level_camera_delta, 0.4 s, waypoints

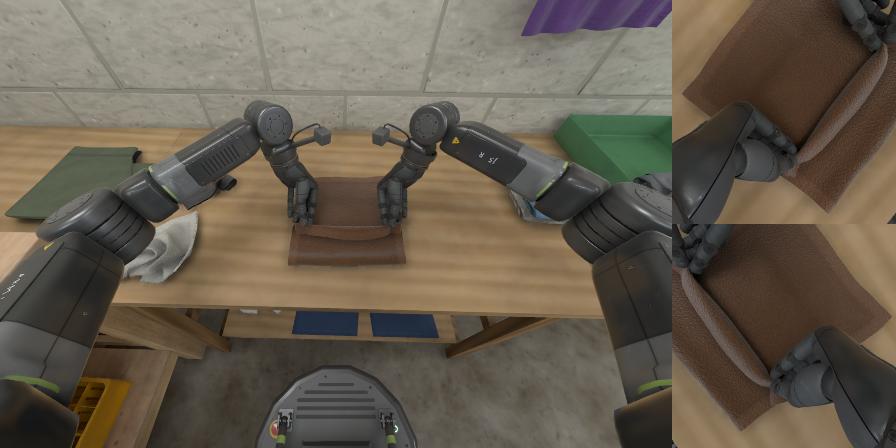R 124 459 343, -1 72 -69, -37 64 67, 0, tips 16 38 125, 23 52 126, 4 49 125, -13 47 122, -28 49 109. L -71 460 345, 0 72 -69, -38 -64 -67, 0, tips 16 -40 125, 22 -53 127, 3 -49 125, -12 -47 122, -28 -49 109. Base. Head 0 46. Camera 1272, 0 81 59, 100 0 0

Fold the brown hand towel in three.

R500499502500500500514t499490498i498515499m500514500r499517500l499521501 L500498501500500500514t499512499i500487500m501486500r500482501l499479501 B500500500 E499500
